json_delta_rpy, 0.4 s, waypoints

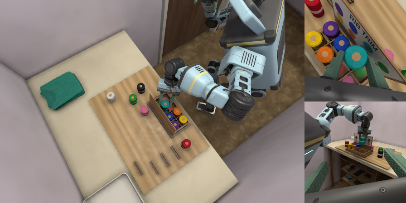R 371 -61 243, -12 99 2, 95 11 28, 110. L 376 550 159, -8 56 -83, 99 14 0, 44. Base. Camera 336 867 1051, 11 -31 -94, -93 -38 1

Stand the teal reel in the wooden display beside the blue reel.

{"right": {"position": {"x": 0.0, "y": -0.2, "z": 0.1}}, "left": {"position": {"x": 1.0, "y": 2.3, "z": -30.1}, "grip": 0.31}, "base": {"forward": -0.1, "left": 0.0, "turn_left": 0.0}}
